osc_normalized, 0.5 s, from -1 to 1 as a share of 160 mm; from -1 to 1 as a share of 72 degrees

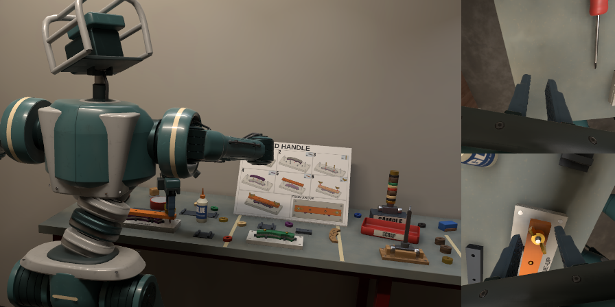R 355 -93 865, 1 0 -100, -90 -43 -1, 46. L 438 274 901, 0 -1 -100, -35 -94 1, 22. Base. Camera -1073 -529 1388, 96 16 -21, 17 -98 5

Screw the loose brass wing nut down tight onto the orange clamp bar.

[0.000, 0.001, -0.001, 0.002, -0.001, 0.008, 0.53, 0.000, 0.000, 0.000, 0.000, 0.000, 0.000, 0.59, 0.000, 0.000, 0.000]
